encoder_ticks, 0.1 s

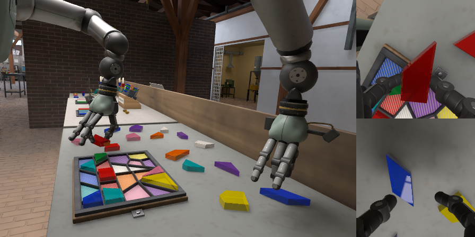R joints 90 26 -115 53 -71 15 -74, 653 -306 74, -4 -1 -100, -97 -23 4, 52, tips 0 -36 145, 23 102 129, 0 34 147, -23 102 129. L joints 92 36 -115 125 -71 -3 18, 342 159 75, -17 1 -99, 92 36 -16, 33, tips 0 26 145, 23 -85 143, 0 -24 146, -23 -77 145. Torso joints 853. Base. Camera 155 -595 298, 54 82 -19, 84 -54 5
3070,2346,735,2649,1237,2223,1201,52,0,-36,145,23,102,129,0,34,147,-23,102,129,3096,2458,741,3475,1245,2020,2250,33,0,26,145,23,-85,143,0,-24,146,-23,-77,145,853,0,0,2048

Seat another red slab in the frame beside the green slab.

3072,2348,735,2652,1235,2222,1202,53,0,-36,145,23,102,129,0,34,147,-23,102,129,3084,2327,753,3424,1262,2053,2139,18,0,15,142,23,-89,139,0,-8,142,-23,-77,145,852,0,0,2048
